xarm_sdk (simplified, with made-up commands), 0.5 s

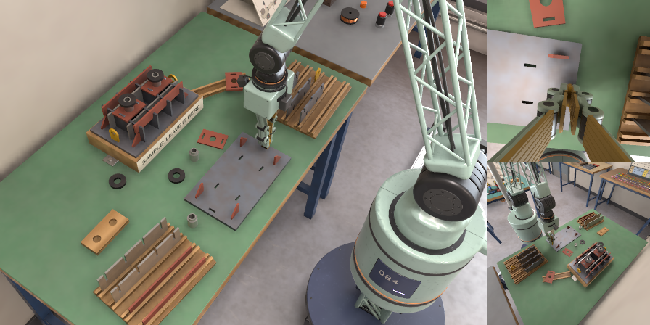R 32 -490 872, -4 0 -100, -100 1 4, 4. Base. Camera 878 -60 2001, -52 -31 -80, -54 84 3
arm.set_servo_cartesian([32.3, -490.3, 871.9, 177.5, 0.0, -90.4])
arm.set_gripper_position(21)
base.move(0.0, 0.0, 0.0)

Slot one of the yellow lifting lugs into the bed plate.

arm.set_servo_cartesian([34.8, -491.1, 868.7, 178.0, 0.0, -90.4])
arm.set_gripper_position(0)
base.move(0.1, -0.1, 0.0)
